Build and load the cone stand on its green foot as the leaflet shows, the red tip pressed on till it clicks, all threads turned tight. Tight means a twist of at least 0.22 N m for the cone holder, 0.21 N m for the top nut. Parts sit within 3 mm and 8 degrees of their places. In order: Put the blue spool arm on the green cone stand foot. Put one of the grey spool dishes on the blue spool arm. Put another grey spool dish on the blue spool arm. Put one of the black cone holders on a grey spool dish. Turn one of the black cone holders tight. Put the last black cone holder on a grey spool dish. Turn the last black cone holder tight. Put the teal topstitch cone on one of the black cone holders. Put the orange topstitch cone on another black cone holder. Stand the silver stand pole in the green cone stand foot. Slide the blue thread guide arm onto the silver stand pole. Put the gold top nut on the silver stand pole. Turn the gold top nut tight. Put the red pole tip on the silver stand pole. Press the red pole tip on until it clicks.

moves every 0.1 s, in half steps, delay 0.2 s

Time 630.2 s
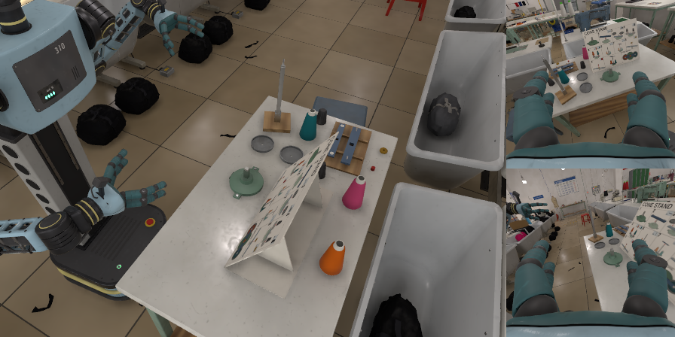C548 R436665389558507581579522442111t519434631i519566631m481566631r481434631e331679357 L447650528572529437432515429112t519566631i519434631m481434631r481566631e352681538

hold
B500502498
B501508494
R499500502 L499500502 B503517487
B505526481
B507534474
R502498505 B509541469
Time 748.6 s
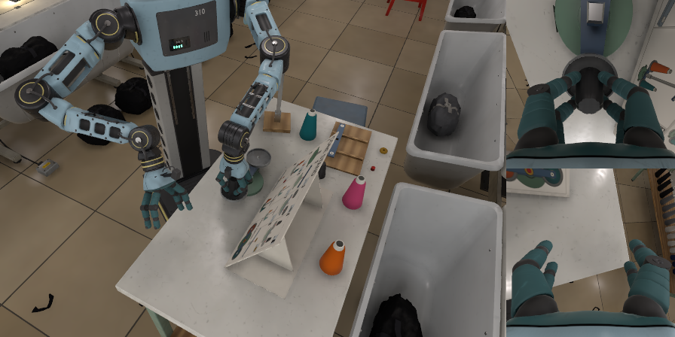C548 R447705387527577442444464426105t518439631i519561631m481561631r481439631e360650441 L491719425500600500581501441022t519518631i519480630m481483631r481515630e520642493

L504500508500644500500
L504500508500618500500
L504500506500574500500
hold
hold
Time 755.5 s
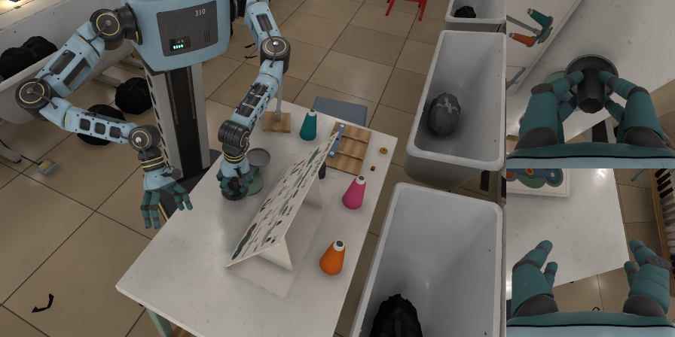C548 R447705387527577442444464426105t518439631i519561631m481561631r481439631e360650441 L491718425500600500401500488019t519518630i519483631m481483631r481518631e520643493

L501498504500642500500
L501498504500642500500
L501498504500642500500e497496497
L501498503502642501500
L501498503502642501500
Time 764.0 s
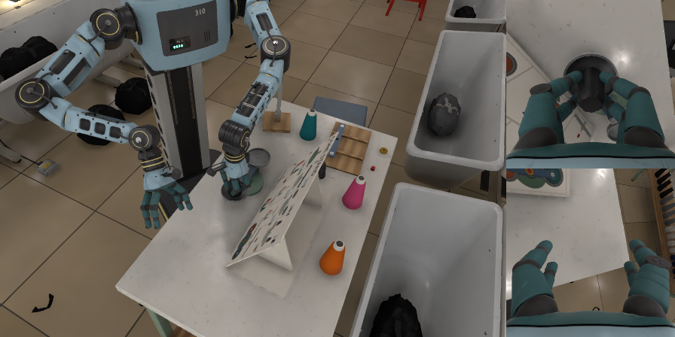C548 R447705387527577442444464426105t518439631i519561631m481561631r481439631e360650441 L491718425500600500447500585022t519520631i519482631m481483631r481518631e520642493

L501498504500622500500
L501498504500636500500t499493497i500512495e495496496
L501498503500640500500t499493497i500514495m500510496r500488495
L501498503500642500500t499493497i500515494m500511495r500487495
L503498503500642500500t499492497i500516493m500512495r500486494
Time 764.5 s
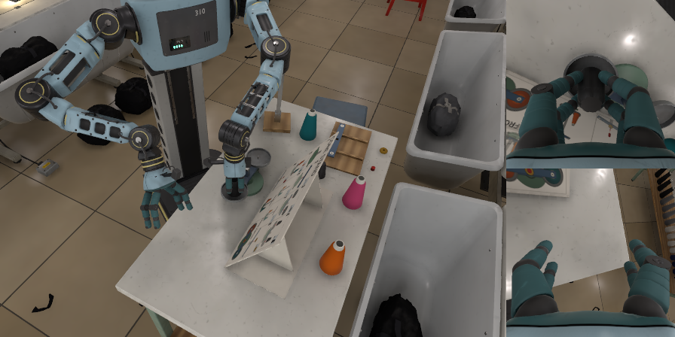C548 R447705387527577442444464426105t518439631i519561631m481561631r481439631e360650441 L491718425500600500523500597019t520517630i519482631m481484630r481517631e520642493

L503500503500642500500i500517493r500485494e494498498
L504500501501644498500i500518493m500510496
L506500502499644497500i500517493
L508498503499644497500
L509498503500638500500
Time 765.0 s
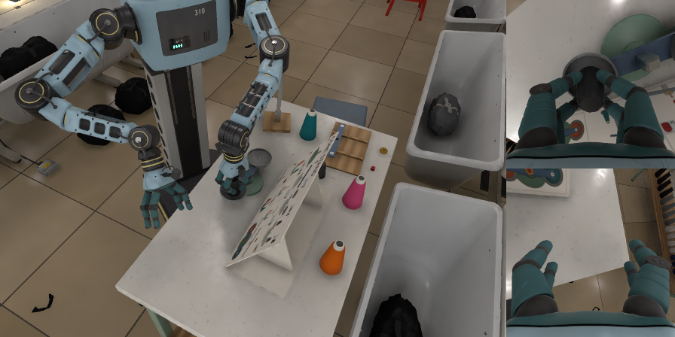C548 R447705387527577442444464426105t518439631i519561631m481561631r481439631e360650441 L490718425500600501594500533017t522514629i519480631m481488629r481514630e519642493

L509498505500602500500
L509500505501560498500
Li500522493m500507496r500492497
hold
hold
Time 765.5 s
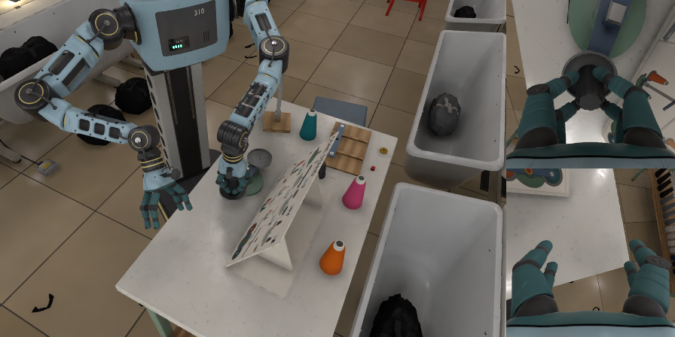C548 R447705387527577442443464426105t518439631i519561631m481561631r481439631e360650441 L490718424499600500596500473016t526510628i519477631m481491629r481509628e520642493

hold
Lt494501500i500519494m500503498r500497499
Lt494508501i500509497m500493500r500507501
Lt492518503i500496499m500482502r500518503
Lt492521503i500492500m500478503r500521503
Lt496516501i500495499m500477502r500517502
Lt499507500m500478502r500509501
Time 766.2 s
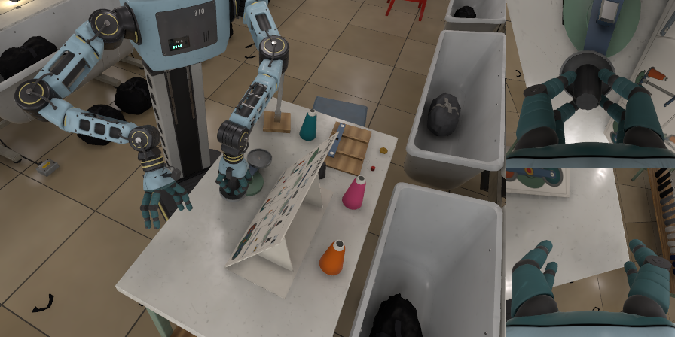C548 R448705387527577442444464426105t518439631i519561631m481561631r481439631e361650441 L491718424500600500596500471043t519527631i519468631m481482629r481525631e520642493

Lt500502500m500481501
Li500501500m500496500
Lm500503500
Lm500506500
L501498503
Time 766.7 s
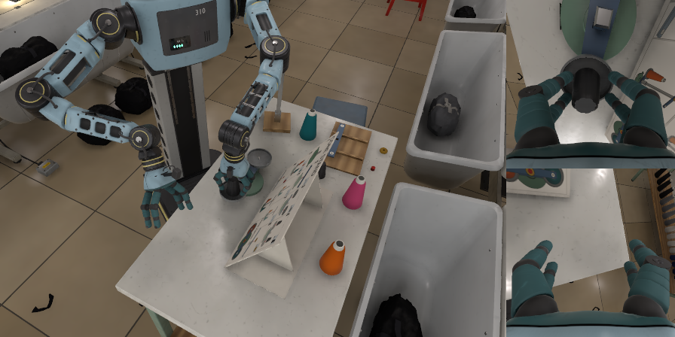C548 R447705387527577442444464426105t518439631i519561631m481561631r481439631e360650441 L491719425500600500595500469047t519532631i519469631m481465631r481531631e520642493

hold
hold
Lt500507500i500492500m500493500r500508500
hold
hold
hold
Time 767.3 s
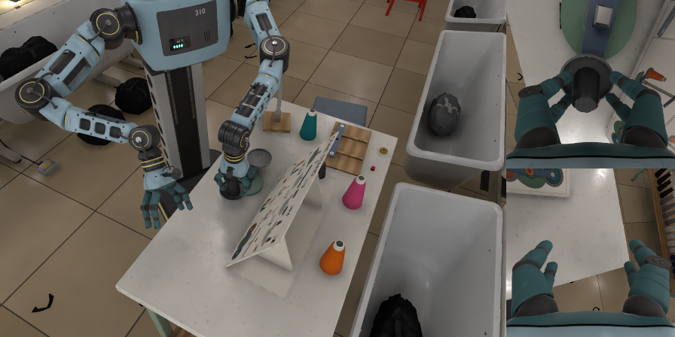C548 R447705387527577442444464426105t518439631i519561631m481561631r481439631e360650441 L491718425500600500595500469058t519537631i519463631m481463631r481537631e520642493

hold
hold
Le498494499
L501496503
L501482503
L499460504
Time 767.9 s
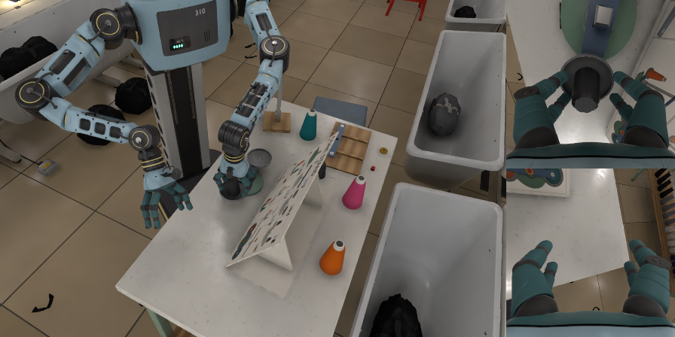C548 R447705387527577442444464426105t518439631i519561631m481561631r481439631e360650441 L491718425500600500595500469061t519538631i519461631m481461631r481538631e520641493

L501432504499498502500
L501406504499494502500
L505402510497486503500
L510418519494472504500e547456517
L519442530493462508500e559466525
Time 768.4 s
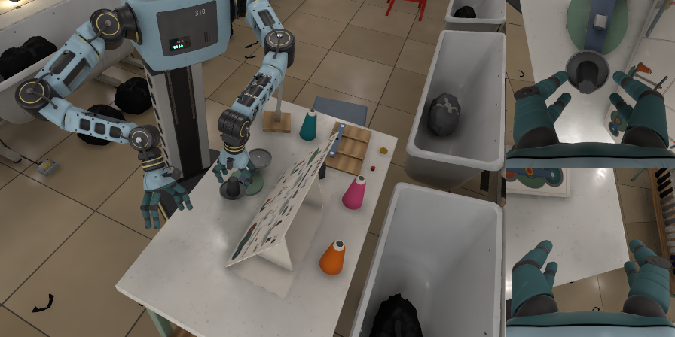C548 R447705387527577442444464426105t518439631i519561631m481561631r481439631e360650441 L492703425500600499596500474061t519538631i519461631m481461631r481538631e525635493

L526462539492454510500
L534474548493452513500
L539482552493452513500
L543488553493454513500
L543494553493454513500
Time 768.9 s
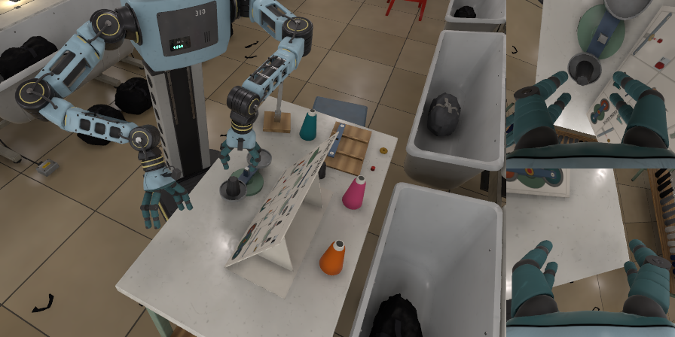C548 R447705387527577442444464426105t518439631i519561631m481561631r481439631e360650441 L498696433494599492600506505061t519538631i519461631m481461631r481538631e539630501

L545498552495452515500
L546500550495452515500
L549500547497454516500e551500565
L548500545497454516500
L549500541497454516500
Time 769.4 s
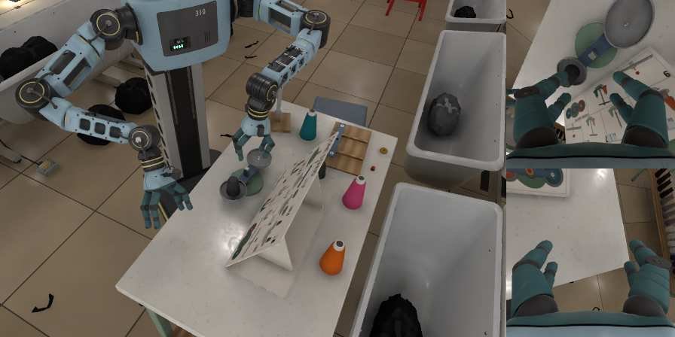C548 R447705387527577442444464426105t518439631i519561631m481561631r481439631e360650441 L506695442489598484592516535061t519538631i519461631m481461631r481538631e553630515

L549500541497454516500
L548500538498454518500
L549500536498456518500
L549500535497456520500
L550500533498456518500
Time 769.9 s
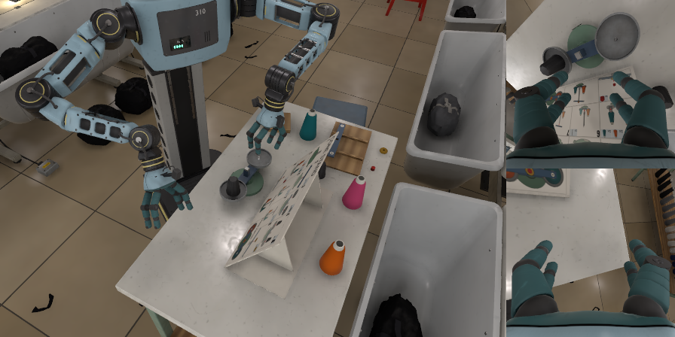C548 R447705387527577442444464426105t518439631i519561631m481561631r481439631e360650441 L516695450483596477573528562061t519538631i519461631m481461631r481538631e561631529

L550500533499456521500
L550502533501456522500
L553502531501456522500
L551504531501456522500
L551504529501456522500e507500558
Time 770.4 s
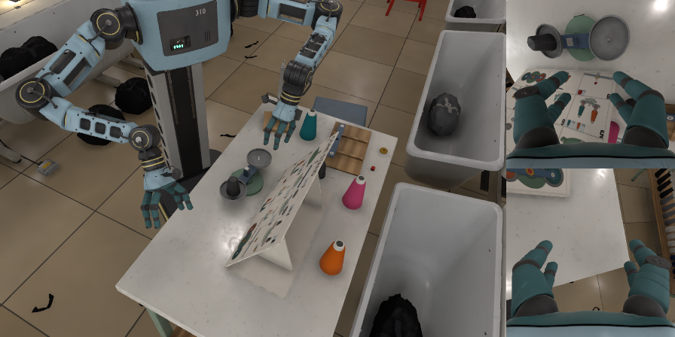C548 R448705387527577442444464426105t518439631i519561631m481561631r481439631e360650441 L527696456478593470545537581061t519538631i519461631m481461631r481538631e565633544

L552504527500458523500e505498557
L554504528502458524500e503498552
L554506528502458524500e501502551
L556506526502458524500e499502544
L556508526501460526500e498502542
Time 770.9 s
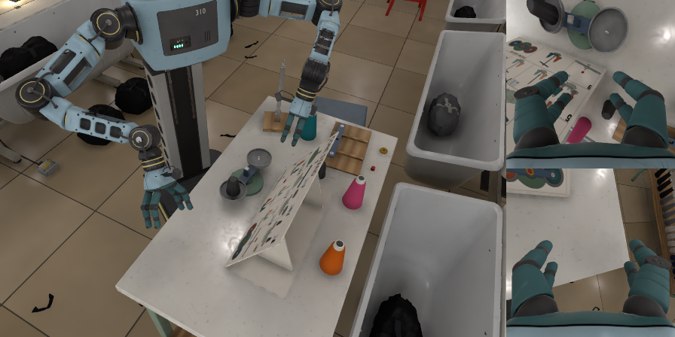C548 R448705387527577442444464426105t518439631i519561631m481561631r481439631e360650441 L538697461473589463511541591061t519538631i519461631m481461631r481538631e566633556

L557510525503460527500
L560512523503460527500
L560512523505460527500
L564514523504460529500
L565518521504462529500
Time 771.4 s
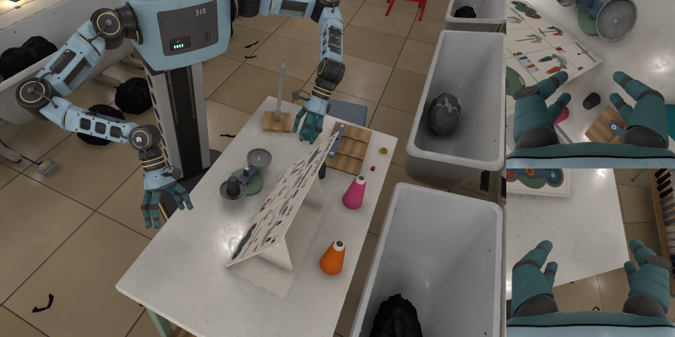C548 R448705387527577442444464426105t518439631i519561631m481561631r481439631e360650441 L551699466467584456473536589061t519538631i519461631m481461631r481538631e566633564

L567520520504462529500
L568524518504462529500
L569528516506462530500
L566532511506462530500
L562536505508464531500
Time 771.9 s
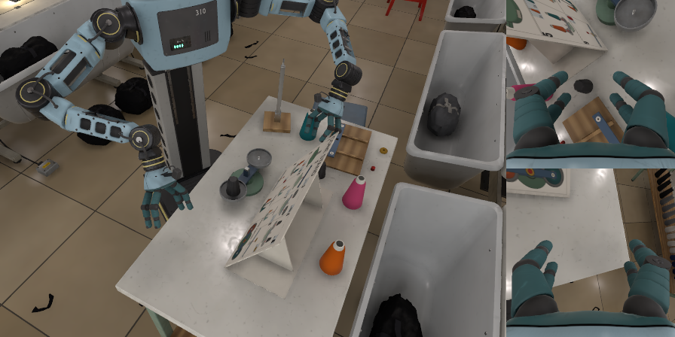C548 R448705387527577442444464426105t518439631i519561631m481561631r481439631e360650441 L564703469463578450445525580061t519538631i519461631m481461631r481538631e565635567

L551540499508464532500
L537544492508464532500
L519546483507470528500
L501546475506478519500
L489538477502486511500
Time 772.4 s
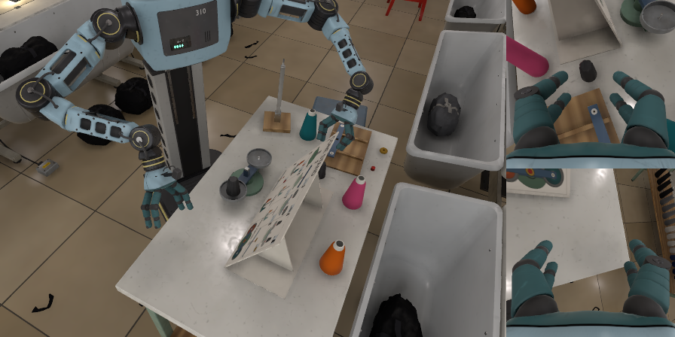C548 R448705387527577442444464426105t518439631i519561631m481561631r481439631e360650441 L574712468458572444423505564061t519538631i519461631m481461631r481538631e565640561

L488524485
L494508494
hold
hold
hold
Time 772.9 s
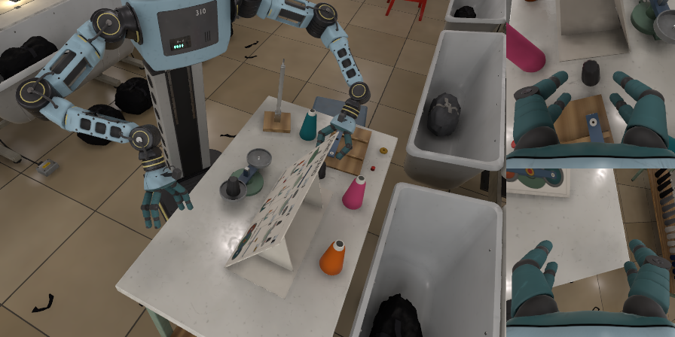C548 R448705387527577442444464426105t518439631i519561631m481561631r481439631e360650441 L573717465458570443419500559061t519538631i519461631m481461631r481538631e564644558

hold
L497498501
L496498501
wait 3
L492508493e502498484
L486520485e498506476
L480532474
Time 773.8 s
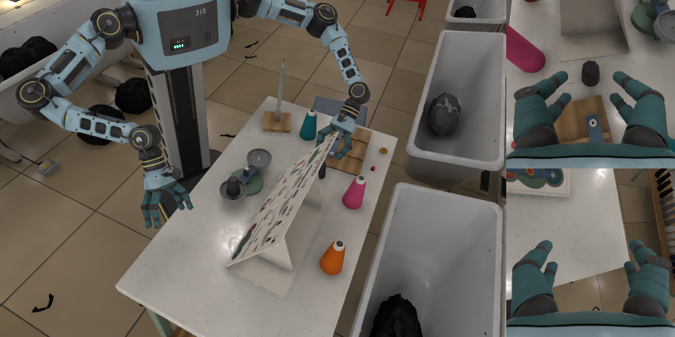C548 R448705387527577442444464426105t518439631i519561631m481561631r481439631e360650441 L573717465458570443419500559061t519538631i519461631m481461631r481538631e564643557

L477538469
L473540467
L475536470
L480530478
L486520485
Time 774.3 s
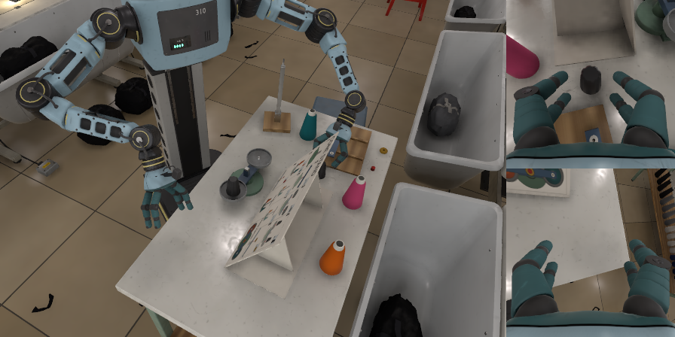C548 R448705387527577442444464426105t518439631i519561631m481561631r481439631e360650441 L568725459458570443419500559061t519538631i519461631m481461631r481539631e563648550

L492510493
L495504496
hold
hold
hold
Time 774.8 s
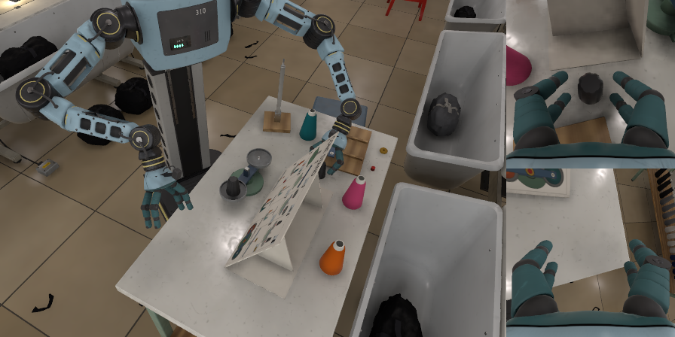C548 R448705387527577442444464426105t518439631i519561631m481561631r481439631e360650441 L566728456458570443419500559061t519538631i519461631m481461631r481539631e562650548

Lt500495500i500505500m500505500r500495500
hold
Lt500495500i500505500m500505500r500495500
Lt500495500i500505500m500505500r500495500
Lt500495500i500505500m500505500r500495500
Lt500495500i500505500m500505500r500495500
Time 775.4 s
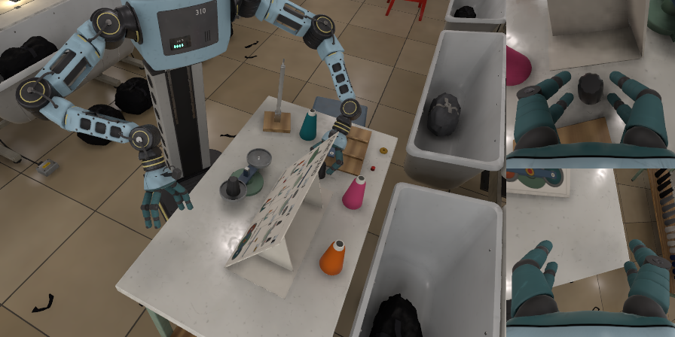C548 R448705387527577442444464426105t518439631i519561631m481561631r481439631e360650441 L566728456458570443419500559048t519531631i519467631m481467631r481532631e562650548

Lt500495500i500505500m500505500r500495500
Lt500495500i500505500m500505500r500495500
Lt500495500i500505500m500505500r500495500
Lt500495500i500505500m500505500r500494500
Lt500495500i500505500m500505500r500494500
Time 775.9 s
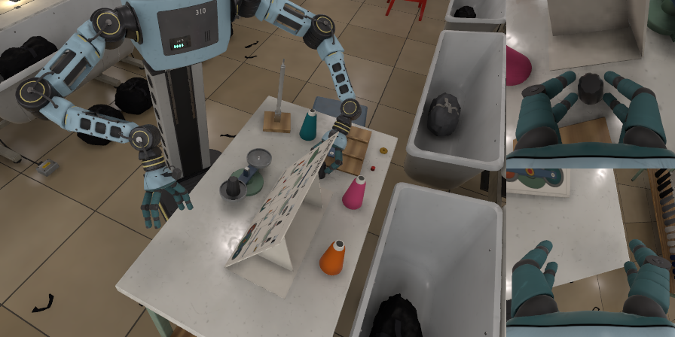C548 R448705387527577442444464426105t518439631i519561631m481561631r481439631e360650441 L566728456458570443419500559035t519524631i519473631m481474631r481526631e562650548

Lt500495500i500505500m500505500r500494500
Lt500495500i500505500m500499500r500500499
Lt499500500i500505500m500499500
Lt500498499i500504499m500506498r500493498
Lt500494498i500509497m500512497r500487497
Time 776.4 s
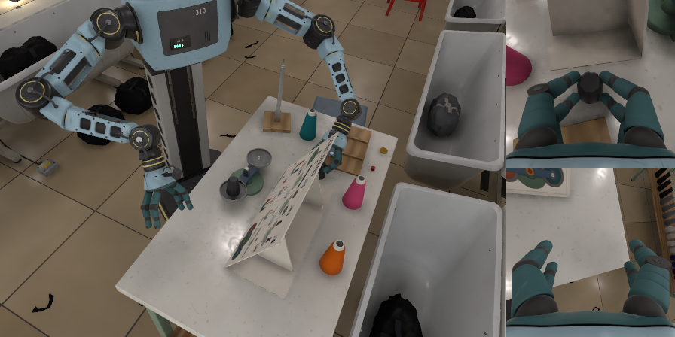C548 R448705387527577442444464426105t518439631i519561631m481561631r481439631e360650441 L566728456458570443419500559025t519520631i519479631m481475631r481523631e562650548

Lt500493498
Lt500492498i500510497m500512497r500488497
L497492501
L497478501
L499460502t500494498
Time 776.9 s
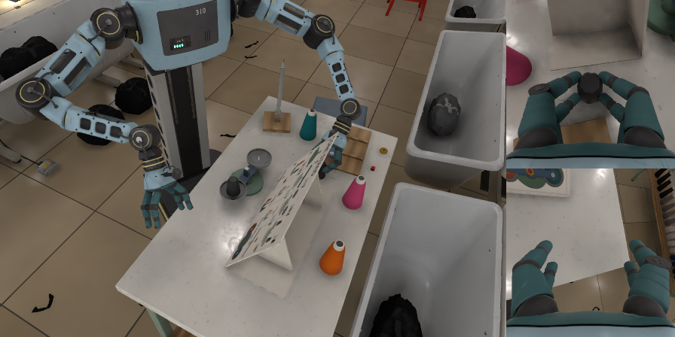C548 R448705387527577442444464426105t518439631i519561631m481561631r481439631e360650441 L566727456458570443419500559022t519518631i519480631m481477631r481520631e562649548

L499440502
L499442502
L497460501
Li500511496m500513496r500488496
hold
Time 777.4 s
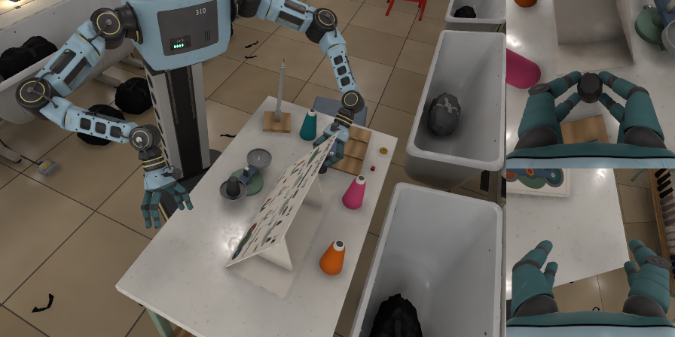C548 R448705387527577442444464426105t518439631i519561631m481561631r481439631e360650441 L566718456458571443419500559022t519518631i519480631m481477631r481520631e564645552

hold
L505474498
L513448494
L523414489e510466497
L529394485e510456495
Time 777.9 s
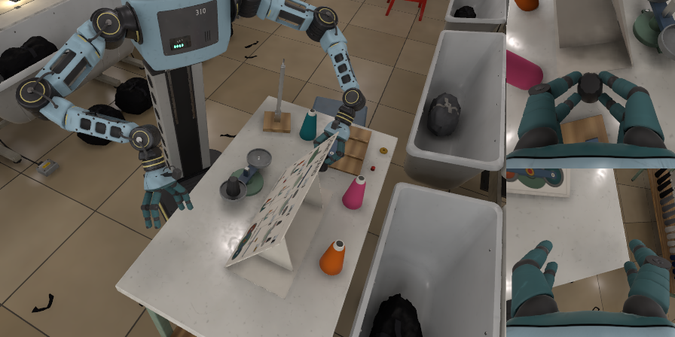C548 R448705387527577442444464426105t518439631i519561631m481561631r481439631e360650441 L567714456458570442419500559021t519518631i519481630m481478631r481520631e564643552

L534378482
L535370480t500492497m500513496r500487495
L536370481i500512496m500514496r500486495
L534378482t500491497i500513495m500516495r500485495
L527398484i500515495m500517495r500484495
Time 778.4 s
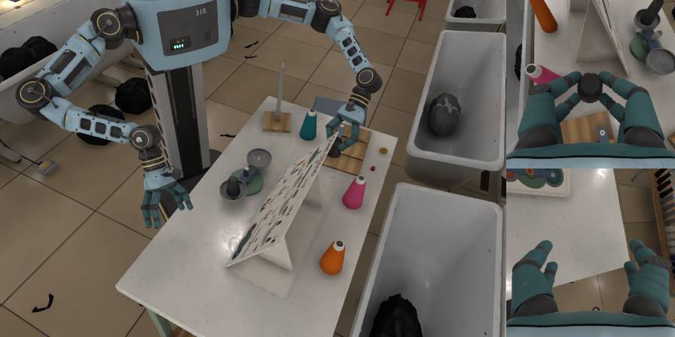C548 R448705387527577442444464426105t518439631i519561631m481561631r481439631e360650441 L574690452458570442419500559021t519518630i519480630m481478631r481520631e566634552

L521420488
L511450493i500514495
L505474498r500484494
hold
L499496502500500500500
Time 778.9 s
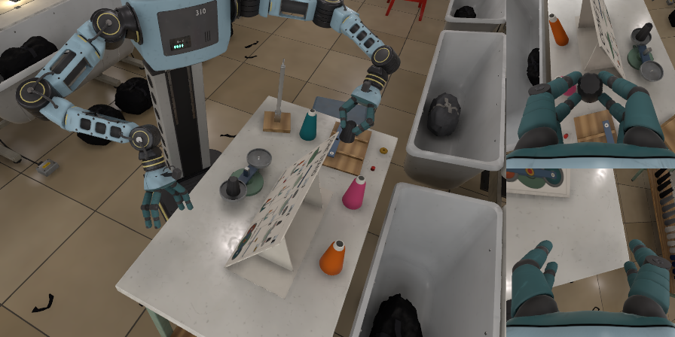C548 R448705387527577442444464426105t518439631i519561631m481561631r481439631e360650441 L579675449458570443419500559021t519518630i519481630m481478631r481520631e566630549

hold
hold
B500498501
B500493506
B501486513
B502477520
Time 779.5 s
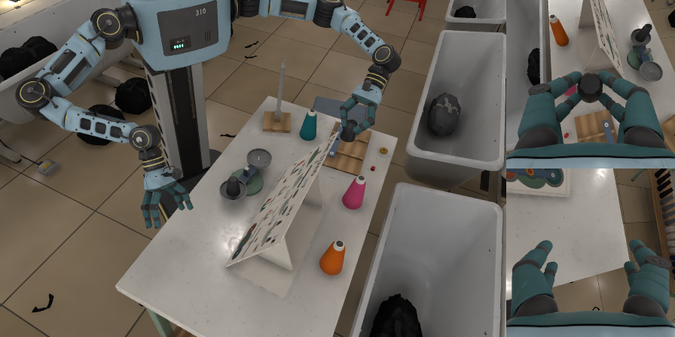C548 R448705387527577442444464425105t518439631i519561631m481561631r481439631e360650440 L579675450458570442419500559021t519518630i519481630m481478631r481520631e565630549

B503469527
B504462533
B505455539
B505449544
B506443550
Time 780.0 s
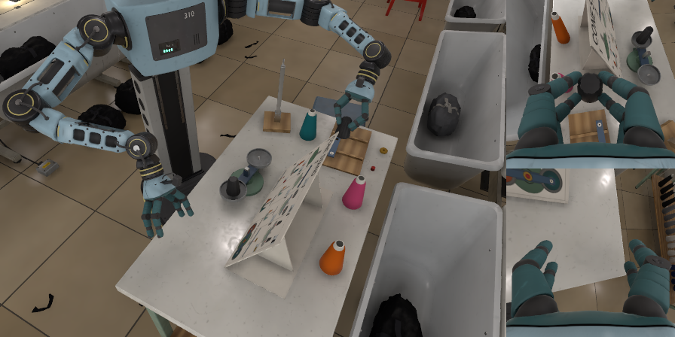C548 R451705377534577446453464419105t518439631i519561631m481561631r481439631e357650423 L573675455465570438413500549021t519518630i519481630m481478631r481520631e551630551

B507438554
B508434558
B509431560
B509428563
L498500499 B509427564
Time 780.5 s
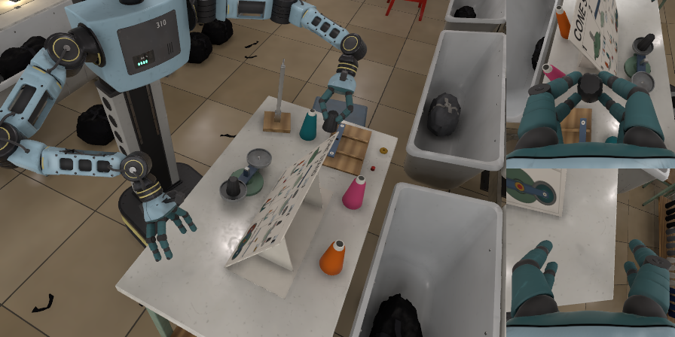C548 R458705361544577454470464412105t518439631i519561631m481561631r481439631e358650388 L562675462478570432405500530021t519518630i519481630m481478631r481520631e522630552

B509426565
B510426565
B509427564
B509429562
B508432559
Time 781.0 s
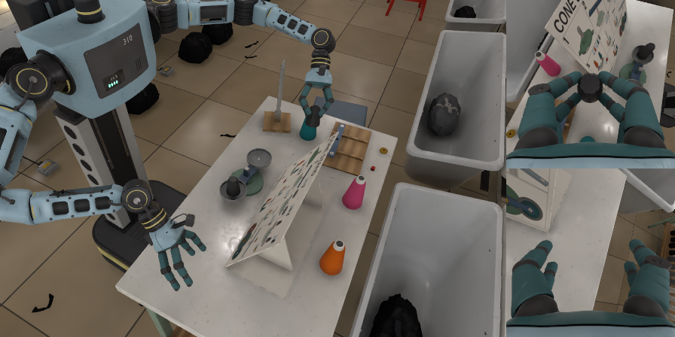C548 R469705346553577464489464407105t518439631i519561631m481561631r481439631e366650348 L550675466493570429400500510021t519518630i519481630m481478631r481520631e489630545

B507433554
B505438550
B505444547
B505451543
B505458539
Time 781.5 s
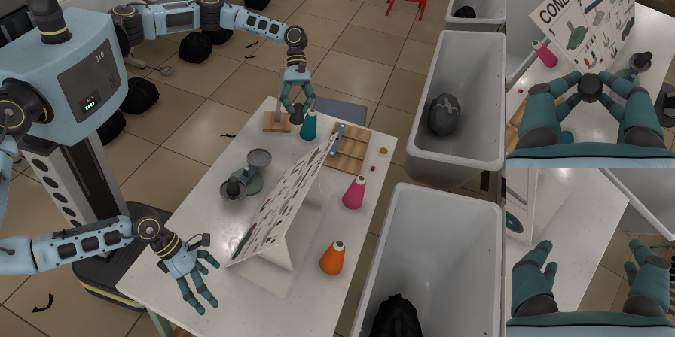C548 R481707331558577476507465407105t518439631i519561631m481561631r481439631e380650317 L538675464506571430400500491021t519518630i519481630m481478631r481520631e463630532

B504467533
B503474526
B503480518
B502487510
hold
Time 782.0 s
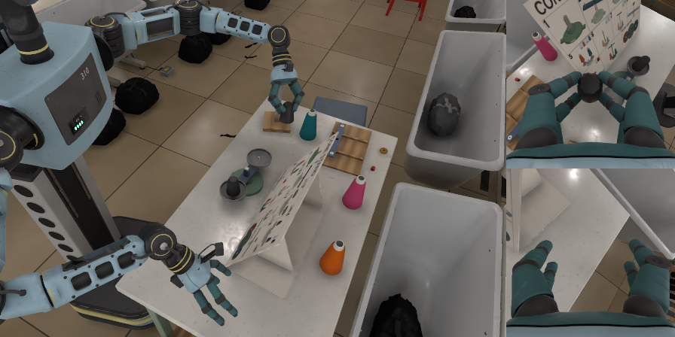C548 R490705329561577482518464408105t518439631i519561631m481561631r481439631e391650301 L531675468515570431402500479021t519518630i519481630m481478631r481520631e449630526

hold
hold
hold
hold
hold
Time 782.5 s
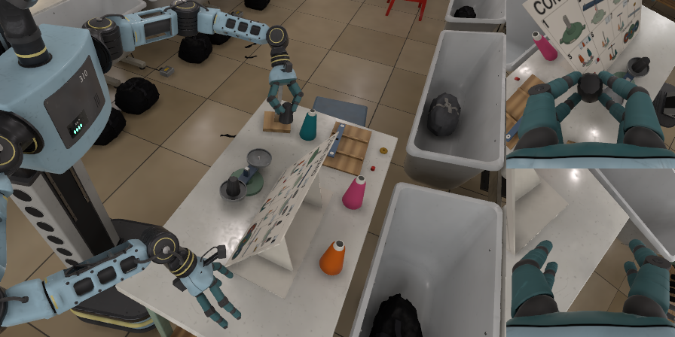C548 R490705329561577481518464408105t518439631i519561631m481561631r481439631e391650300 L531675469515570430402500479021t519518630i519481630m481478631r481520631e448630525

hold
hold
L486516493502492501500
L474536484504484501500
L454562473504474501500
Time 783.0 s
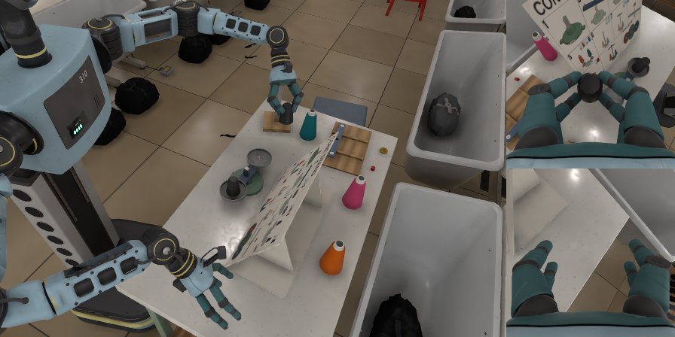C548 R490705329561577482518464408105t518439631i519561631m481561631r481439631e391650300 L530676468516571431403500477021t519518630i519481630m481478631r481520631e448630525

L442576467504468501500
L431584461503462503500
L428582457501460503500
L435582462500464500500
L447582469498470499500
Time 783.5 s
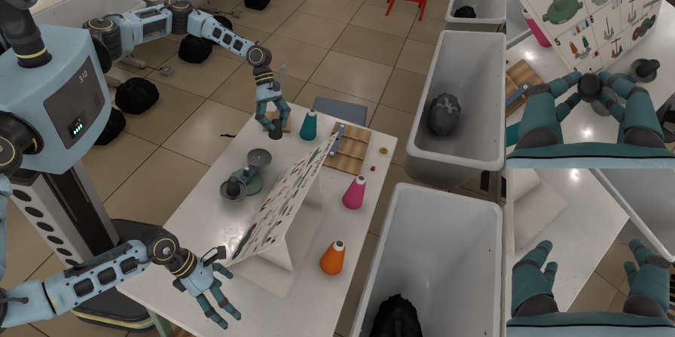C548 R490705329561577482518464408105t518439631i519561631m481561631r481439631e391650300 L519693461531573440411499454021t519518630i519481630m481478631r481520631e439632533

L467578480e503508497
L482568490e512510489
L492544497500498500500e512510489
hold
L497506501
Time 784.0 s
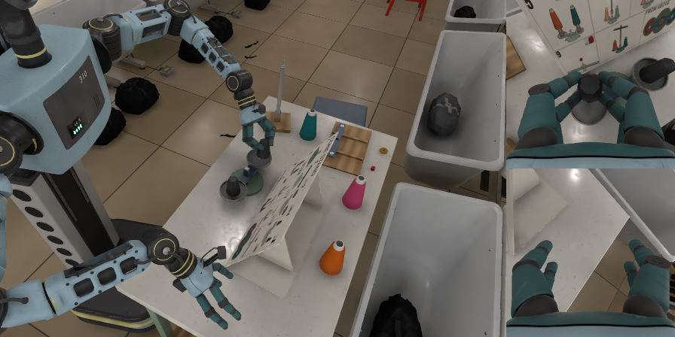C548 R490705329561577482518464408105t518439631i519561631m481561631r481439631e391650300 L513706457537573442417499445021t519518630i519481630m481478631r481520631e439634533

hold
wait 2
L493502508502500501500
L490508516
L486512522503500503500
L486512522
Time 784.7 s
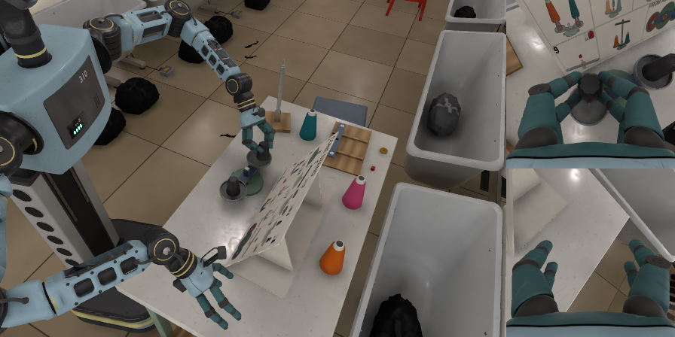C548 R490705329561577482518464408105t518439631i519561631m481561631r481439631e391650300 L513708459537573443417499445021t519518630i519481630m481478631r481520631e438634534

L486512521503500503500t499492497m501517494r501483493
L490514518
L492516512
L495516507
L497516503
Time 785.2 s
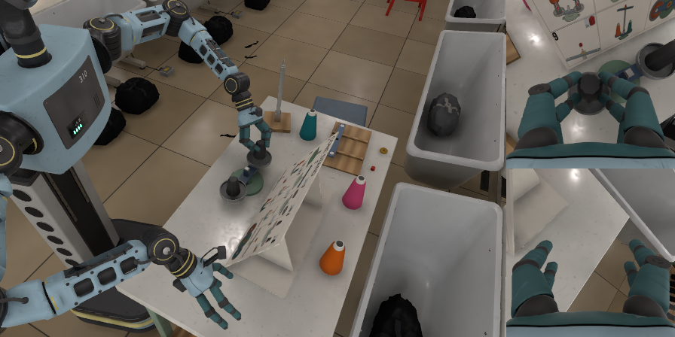C548 R490705329561577482518464408105t518439631i519561631m481561631r481439631e391650300 L511711463536575444417499445021t519518630i519481630m481478631r481519631e436635535

L498516499
L498514499
L498514499
hold
hold
